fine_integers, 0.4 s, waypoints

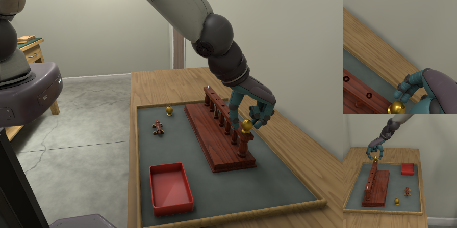R 638 -150 989, -2 1 -100, 100 5 -2, 36, tips 15 21 124, 24 72 125, 6 73 125, -10 40 66, -22 39 59. Base. Camera 393 -568 1265, 13 87 -48, 99 -16 -2
63799,-15013,98943,-21576,-22571,82,3599,1512,2128,12445,2377,7194,12489,624,7260,12491,-998,3986,6554,-2161,3946,5917,0,0,0

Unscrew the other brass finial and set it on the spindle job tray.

63989,-15089,99053,-27686,-14706,26,3574,1517,2134,12450,2379,7187,12492,622,7267,12487,-1000,3989,6635,-2146,3951,5945,-5,-4,-1
